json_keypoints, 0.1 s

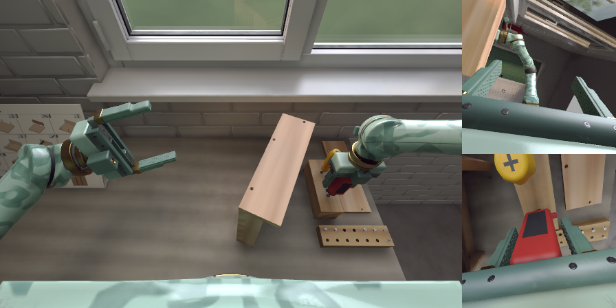R 390 -311 156, -1 2 -100, 0 -100 -2, 66. L 360 133 405, 25 -96 12, 14 16 98, 110. Base. Head 0 55. Camera 108 0 704, 57 0 -82, 0 -100 0
{"right": {"points": [390.6, -312.5, 276.3, 389.6, -267.3, 157.0, 389.6, -353.7, 155.6]}, "left": {"points": [329.5, 248.5, 390.1, 369.1, 143.8, 468.1, 350.3, 122.9, 341.2]}, "base": [0.0, 0.0, 0.000], "head": [0.000, 0.960]}

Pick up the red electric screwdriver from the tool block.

{"right": {"points": [390.0, -311.4, 275.9, 389.1, -287.2, 156.1, 388.7, -333.7, 155.7]}, "left": {"points": [329.4, 248.5, 390.2, 369.0, 143.8, 468.2, 350.2, 122.9, 341.3]}, "base": [0.1, 0.0, 0.000], "head": [-0.002, 0.960]}
